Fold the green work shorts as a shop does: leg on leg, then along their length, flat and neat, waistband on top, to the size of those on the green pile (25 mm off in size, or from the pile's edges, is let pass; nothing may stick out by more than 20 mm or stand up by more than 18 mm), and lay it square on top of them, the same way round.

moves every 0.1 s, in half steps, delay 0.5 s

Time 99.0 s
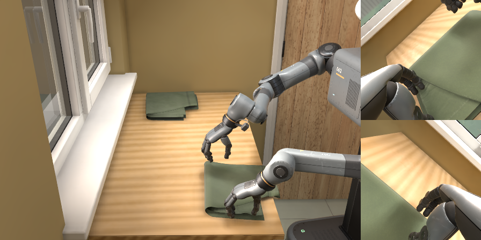C528 R533703562513599500401513497043t517517623i526576624m506576625r485576621e595664643 L550717504500600500599500483049t517486624i527421624m506421624r485421621e662662488

R486508501 L458488523501494494500
R488510500 L452488525502492492500
R490510501498500499500 L449492525502490492500
R489510503499502497500 L448492524502492492500
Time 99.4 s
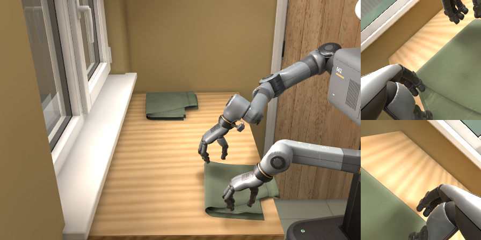C528 R530704561514599500401514497043t517517623i526576624m506576625r485576621e595663641 L547711506503600502599498485039t517480623i526425624m506424624r485425621e658661489

R490510501 L457496521500492493500
R491512499 L465498516499494495500
R494512499498502499500 L472506511500494496500
R496512500 L476510509500494496500
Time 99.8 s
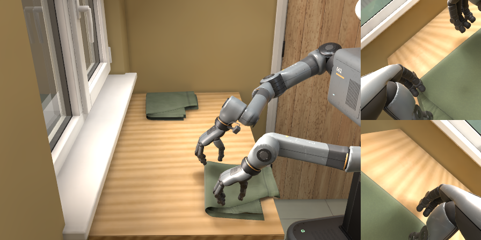C528 R527706561515599501401515497043t517517623i526576624m506576625r485576621e595662638 L538709511508600504599492491042t517482624i526424625m506424625r485424621e645662495

R495512501 L479516508498496496500
R495514501498502499500 L481518507499496497500
R497512501 L485520505499496497500
R498510499 L487518502
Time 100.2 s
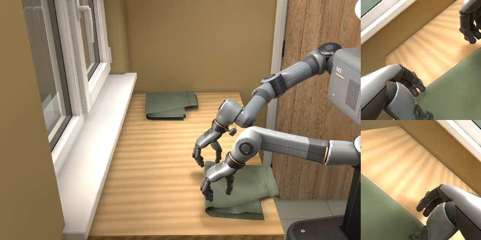C528 R525709562516599500401517498043t517517623i526576624m506576625r485576621e596661636 L529708515514599505599487496042t517482624i526424625m506424625r485424621e635661502

L493512500
R499502502 L499502502500500500500
hold
L500498500
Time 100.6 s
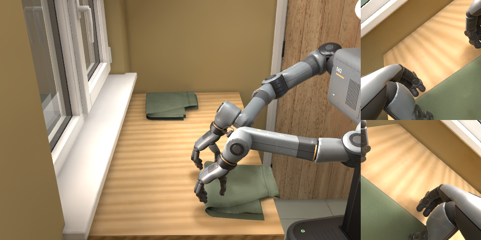C528 R524712562518598499402518500043t517517623i526576624m506576625r485576621e596662635 L525712516517598505599483500042t517482624i526424625m506424625r485424621e630661507

hold
hold
R503506499 L500506500
R503512499 L500510500
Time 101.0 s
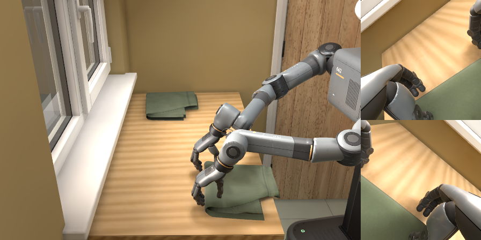C528 R523713562517598499402517500043t517517623i526576624m506576625r485576621e597662635 L524714517517598505598483500042t517482624i526424625m506424625r485424621e629661509

R503514499 L500514500
R502516501 L500516500
R502518501 L500516500
R502516501 L500516500
R503514499 L502514501
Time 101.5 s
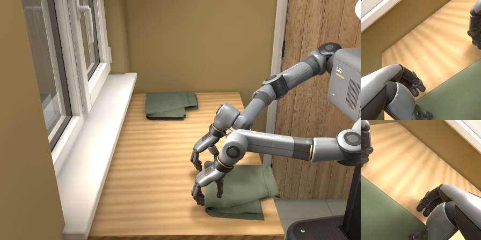C528 R524714562517598499402517500043t517517623i526576624m506576625r485576621e597662634 L523715517517598505598483500042t517482624i526424625m506424625r485424621e629662509

R503512499 L502512501
R503508499
L500504500
R500502500t500500501 Lt499500500
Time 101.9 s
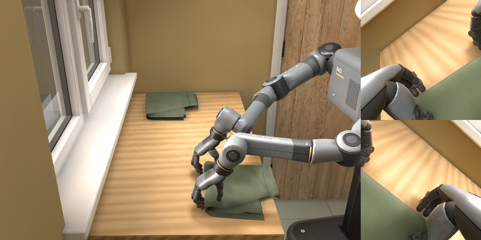C528 R524717562517598499402517500043t517517623i526576624m506576625r485576621e598664634 L523718517517598505599483500042t517482624i526424625m506424625r485424621e629663510

R500502500
Rt499500501 L500500500
Lt500501500
Rt500504500i500497501m500496500r500496500 Lt500496500i500505500m500504500r500504500
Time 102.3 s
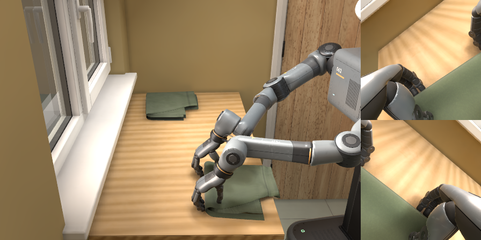C528 R524719562517598499401517500042t517517623i526576624m506576625r485576621e598664634 L524720517517598505598483500042t517482624i526424625m506424625r485424621e629664510

Rt500506499i500496500m500495500r500495500 L501504498t500495500i499506500m500505500r500505500
R503504499i500495500m500495500 L503506499t500495500i499506500m500505500r500505500
R506504501t500505500i499494500m500495500r500495500 L504504500t500495500i499506500m500505500r500505500
R506502501t500504500m500495500r500495500 L507504500t500495500i499507500m500505500r500505500
R506502501t500504500i500495500m500495500r500495500 L507504500t500495500i499507500m500505500r500505500
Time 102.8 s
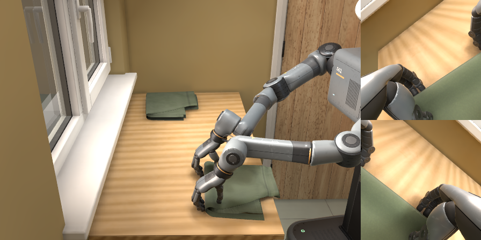C528 R524719562517598498401517500041t517518624i526576625m506575625r485576621e598664634 L523720517517598505598483500041t517482624i526425625m506425625r485425621e629664510

R507502500t500505500i499494500m500495500r500495500 L507502500t500494500i499507500m500505500r500505500
R506502501t500505500i499494500m500495500r500495500 L508502498t500494500i499508499m500505500r500505500
R506502501t500505500i499494500m500494500r500495500 L508502498t500493499i499509499m500506500r500506500
R506502501t500506500i499493500m500494500r500495500 L508504498t500492499i499509499m500506500r501506500
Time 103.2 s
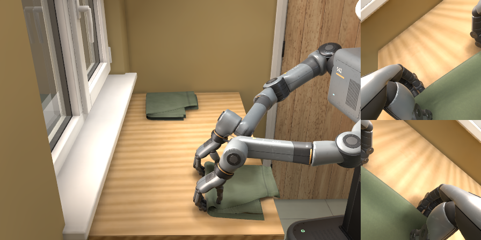C528 R525719562517598498401517500030t517523624i526570625m506569625r485569621e598665635 L524721517517598505599483500029t517477624i525432625m506431625r485431621e630664509

R506502501t500507499i499492499m500494499r500495500 L508504498t500492499i500503499m500506499r501506500
R506502501t500508499i499492499m500494499r500495500 L508502498t500497499m500506499r501506500
R506502501t500508499i499492499m500494499r500494500 L507502500m500506499r501506499
R504502500i499493500m500495500r501494500 L505502499m500505500r501506499
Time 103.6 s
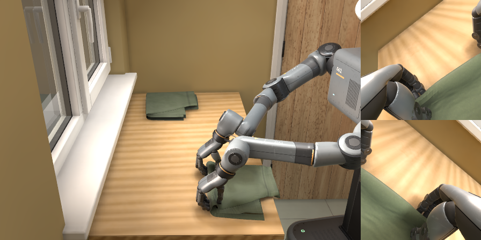C528 R527719561517598498402517500022t517526624i525565625m506564625r486564621e598666636 L526720517517598505599483500020t517474624i525438626m506436625r486437621e631664508

Rt500501500i499493500m500495500r501494500 Lm500505500r501506500
R502502501i499491498m500494499r501494499 Lm500505500
Ri499491498m500493499r501493499 Lm500506500r500505500
Ri500495498m500493499r501494499 Lm500506499
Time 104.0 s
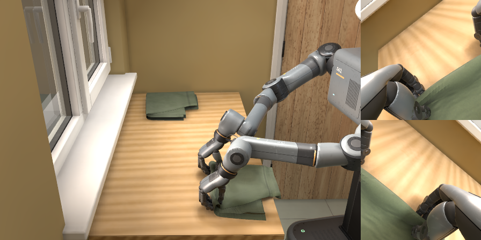C528 R528719562517598498401517500012t516530624i524558625m506559625r486558621e598667637 L527720517517598505599483500013t517471624i525440625m506443625r487445621e632665507

Ri500497499m500494500 Lt501490498i500505498m500504498r500500499
Rt501517496i499493497m500496498 Lt502475492i499513495m500507495
Rt503532490i499485494m500493496 Lt504463485i498519492m500510494r500499500
Rt505544481i498478489m500490493 Lt504463483i499518492m500511493
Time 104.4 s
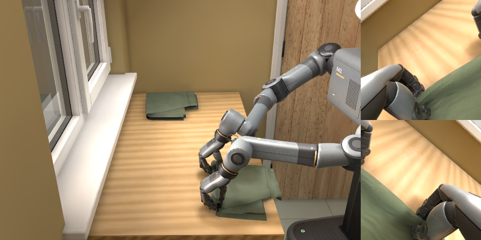C528 R528719562517598498402517500010t516527625i524553626m506554625r487552621e598667637 L527720517517598505598483500012t517472624i525440625m506447626r487450621e633665507

Rt506544480i498478489m500489494 Lm500512493r500501500
Rm500489494 Li499518492m500513493r500502500
Ri498477488 Lm500514493r500503499
Rt506543480 L498500499t505465483
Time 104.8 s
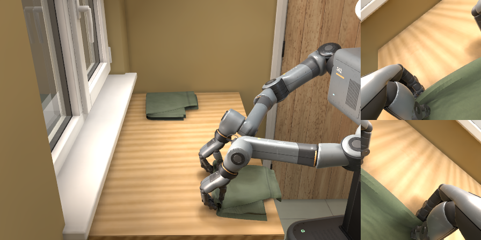C528 R528719562517598498402517500006t516527625i524549624m506551625r487549621e598667637 L528720517517598505598483500005t517468623i524445623m506448625r487450621e633665507

R500500500 L501496498m500515493
R500494500 L501492498i498519491e500492493
R499490502m500488493 L498490499t505464483e499490495
R499486502 L498484499
R499482502 L500480500
R499480502 L500478500
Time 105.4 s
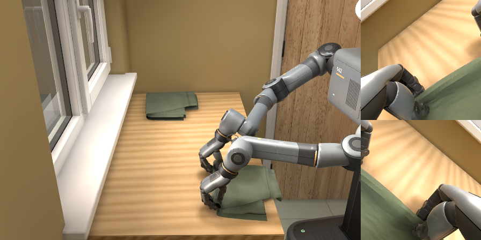C528 R529719561517598498402517500004t516530624i524550625m506551625r487549621e598667637 L528720517517598505598483500004t517467623i524445624m506447625r487450622e633665506

R499476502 L500476500
R502474501e491486506 L502474501
R503470502 L503470499501500498500
R504468500499500497500 L504468500
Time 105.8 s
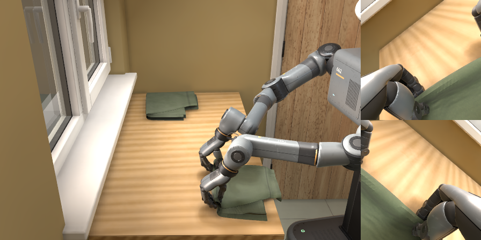C528 R529716561517598498402517500003t516530624i524550625m506551625r487549621e597666638 L528717517517598505598483500004t516467623i524445624m506447626r487450621e633663505

R504466500 L506464501499500497500
R506464501499500497500 L507464500
R506462501 L507462500499500497500
R507460500500500496500 L509462501500500496500
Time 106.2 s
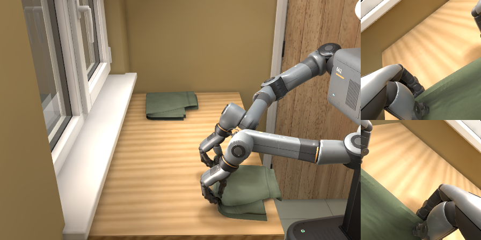C528 R529711562517598498402517500003t516530624i524550625m506551625r487549621e596664639 L528712517517598505598483500004t516467623i524445624m506447626r487450621e633661504

R509460501 L509460501
R509464501 L509462501499500497500
R509464501499500497500 L509464501500500496500
R506470501500500496500 L507470500
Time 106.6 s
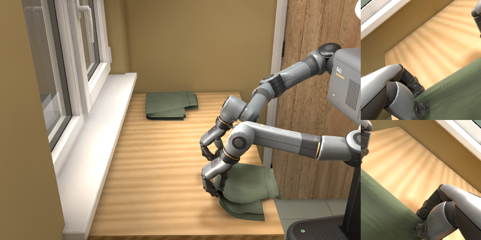C528 R530704562519598498402519500003t516530624i524550625m506551625r487549621e595662640 L529705517519598505598481500004t516467623i524446624m506447626r487450621e633658503

R502484501
R502496501
L500500500
hold
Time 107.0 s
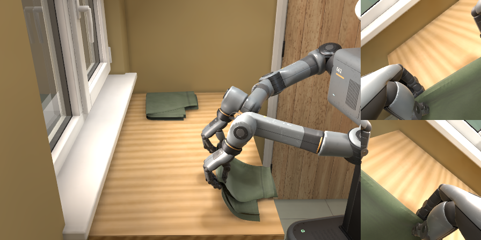C528 R532695562521598498402521500003t516530624i524550625m506551625r487549621e594659640 L531696517521598505598479501004t516467623i524446624m506448626r487450621e633655502

hold
hold
R500496500 L500496500
R500486500e499484502 L500486500e501482498
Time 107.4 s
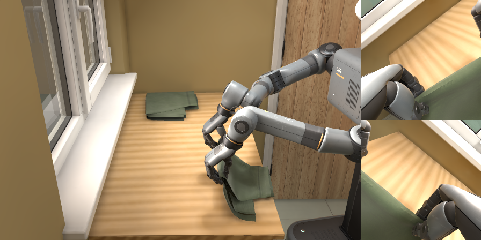C528 R532692562523597498403523500003t516530624i524550625m506551625r487549621e593658639 L532694517522597505597477500004t516467623i524446624m506448626r487450621e633654502

R500472500e499468502 L500470500e501466498
R502456501e499458502 L502456501e501456498
R502446501e498454499 L503448499e500454500
R502448501e498454499 L501448498e500456500
R500454500e500456500 L500454500e500458500
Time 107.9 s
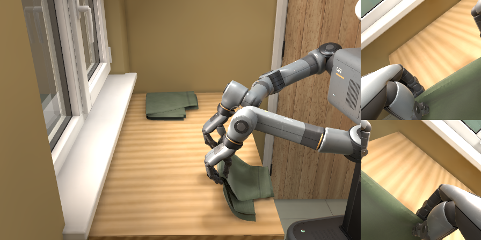C528 R532691562523597498403523500003t516530624i524550625m506551625r487549621e593657639 L532693517523597505597477500004t516467623i524446624m506448626r487450621e633653502

R499456502e500458500 L500458500e500458500
R499458502e500458500 L500458500e500460500
R502460501e500460500 L502458501e500460500
R502460501e500460500 L502460501e500460500
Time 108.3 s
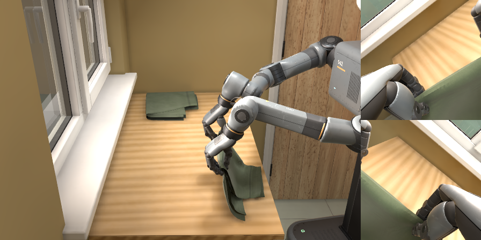C528 R532681562523597498403523500003t516530624i524550625m506551625r487549621e593647639 L532682517522597505597478500004t516467623i524446624m506448626r487450621e633643501

R502466501e502462501 L501468498e500462500
R500480500e502474501 L501482498e502474501
hold
hold
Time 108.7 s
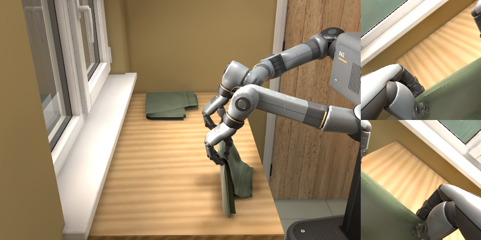C528 R532672562523597498403523500003t516530624i524550625m506551625r487549621e593638639 L532673517522597505597478500004t516467623i524446624m506448626r487450621e633634501

hold
hold
hold
L502496501
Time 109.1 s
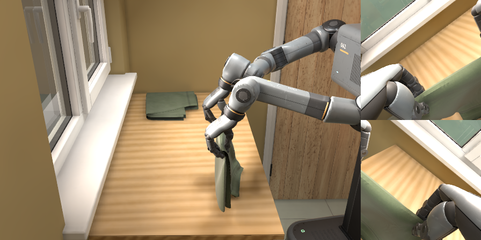C528 R532667562523597498403523500003t516530624i524550625m506550625r487549621e593632639 L532669517523597505597477500004t516467623i524446624m506448626r487450621e633629501

hold
hold
hold
hold
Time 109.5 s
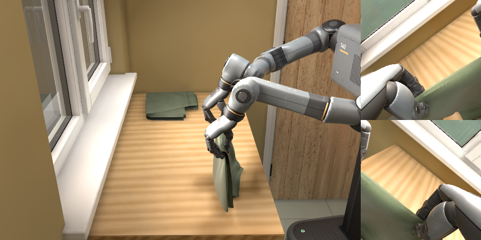C528 R532667562523597498403523500003t516530624i524550625m506551625r487549621e593633639 L532669517522597505597477500004t516467623i524446624m506448626r487450621e633629501

hold
hold
hold
hold
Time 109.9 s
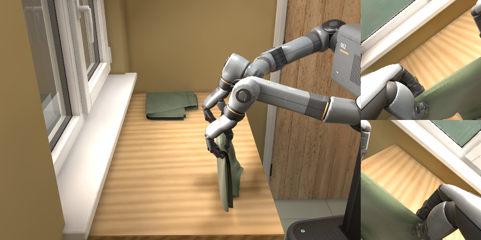C528 R532667562523597498403523500003t516530624i524550625m506551625r487549621e593633639 L532669517522597505597477500004t516467623i524446624m506448626r487450621e633629501

hold
hold
hold
hold
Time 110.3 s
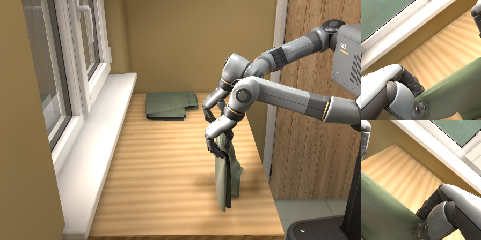C528 R532667562523597498403523500003t516530624i524550625m506551625r487549621e593633639 L532669517522597505597478500004t516467623i524446624m506448626r487450621e633629501

hold
hold
hold
hold
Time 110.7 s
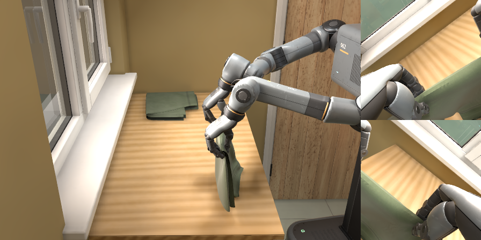C528 R532667562523597498403523500003t516530624i524550625m506551625r487549621e593633639 L532669517522597505597478500004t516467623i524446624m506448626r487450621e633629501

hold
hold
hold
hold
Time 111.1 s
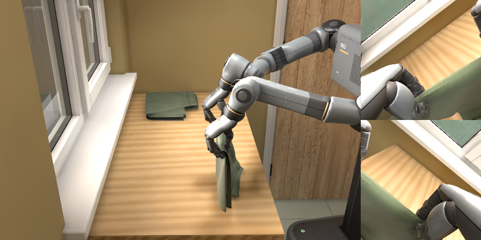C528 R532667562523597498403523500003t516530624i524550625m506551625r487549621e593633639 L532669517522597505597478500004t516467623i524446624m506448626r487450621e633629501

hold
hold
hold
hold
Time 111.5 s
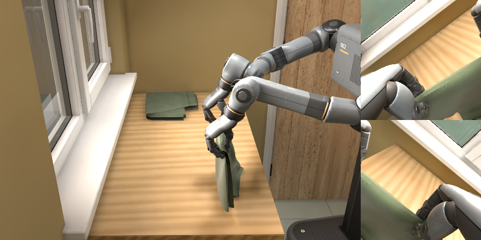C528 R532667562523597498403523500003t516530624i524550625m506551625r487549621e593633639 L532669517522597505597478500004t516467623i524446624m506448626r487450621e633629501

R505486503 L506484501
R507474504501498498500 L513470501499500497500
R511466505e491480506 L515462502
R513464506500498496500e488472512 L517464503499500497500
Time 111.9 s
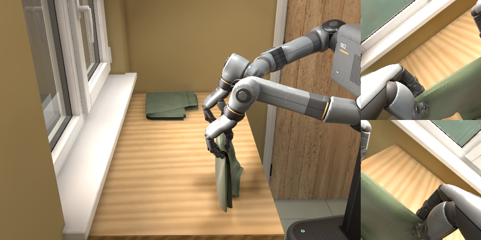C528 R532667562523597498403523500003t516530624i524550625m506551625r487549621e593633639 L532669517522597505597478500004t516467623i524446624m506448626r487450621e633629501

R512466507e490476513 L516466505500498496500
R514468508499498497500 L515468507
R514476511 L517474510501498498500
R514482516500498496500 L519482514499498497500
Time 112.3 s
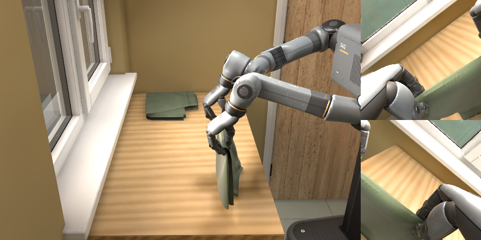C528 R533663562523597499403523499003t516530624i524550625m506551625r487549621e592631640 L534664517523597505597477501004t516467623i524446624m506448626r487450621e634627500

R514484523500496496500 L518484520499496497500
R513486529501496498500 L518486528499496497500
R512488538501496498500 L519488538500496496500
R513490548500494496500 L521490546502496497500
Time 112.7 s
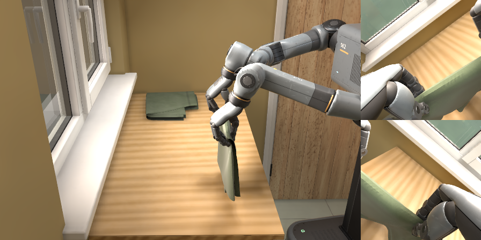C528 R536657564525597498403525498003t516530624i524550625m506550625r487549621e591628643 L537657519525597506597475502004t516467623i524446624m506448626r487450621e635625499

R513490555500494496500 L520490555501496498500
R513492559502494497500 L523492558499494497500
R513492559501494498500 L524494561499494497500
R515494560501494498500 L525494562501494498500
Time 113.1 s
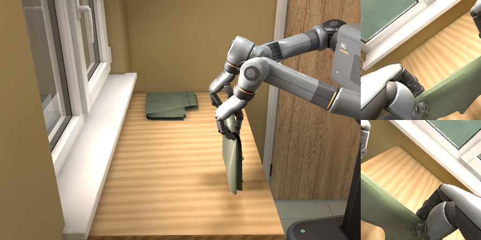C528 R539654569527596499404527495003t516530624i524550625m506550625r487549621e590629649 L541655524527596506596473505004t516467623i524446624m506448626r487450621e636624498

R515496560501492498500e501500564 L526496561501492498500
R515498556501492498500e500486568 L527498556501492498500e495500504
R516498554501492498500e503482568 L527500556500494500500
R516498554501492498500e507482565 L529500555500494500500
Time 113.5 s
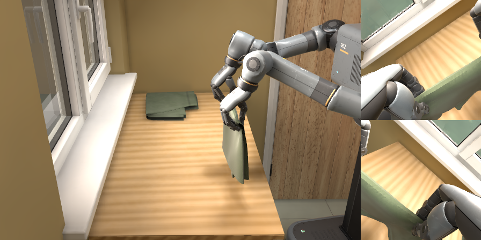C528 R542652582528596501404528491003t516530624i524550625m506550625r487549621e590633660 L546653537528596507595472508004t516467623i524446624m506448626r487450621e635625499

R517498553501492498500e512490561 L529500555501492498500
R517498553499492497500 L529498555501492498500
R516500554499492497500 L529498555500492500500
R518498555500492500500 L530500558500492500500
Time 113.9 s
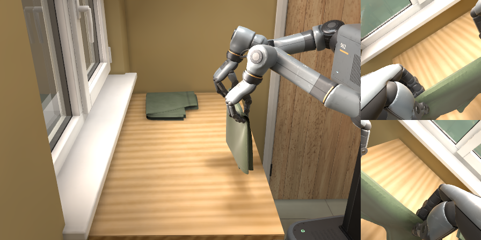C528 R545652594528596503405528486003t516531624i524550625m506550625r487549621e591632675 L552652550528596509595471514004t516467623i524446624m506448626r487450621e634626500

R519498554500492500500 L531500556500492500500
R517498553501490498500 L531498556500492500500
R517498553501490498500 L531498556500490500500e482498517
R518500551501490498500 L531500556501490498500e481476512
